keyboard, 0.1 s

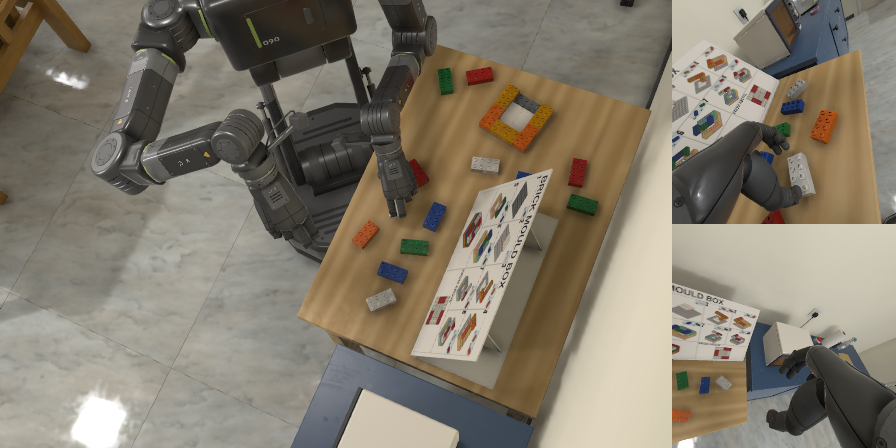R -271 1354 495, 0 100 0, 51 0 -86, 54, tips 15 12 124, 23 81 125, 6 81 125, -10 40 66, -22 39 59. L -127 1746 684, 0 100 -4, -24 4 97, 54, tips 15 -12 124, 24 -81 126, 6 -81 125, -10 -40 66, -22 -39 59. Base. Camera 1801, -14 93 34, 99 15 0

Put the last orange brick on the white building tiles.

R> x1 L> a19 f1 s19 q9
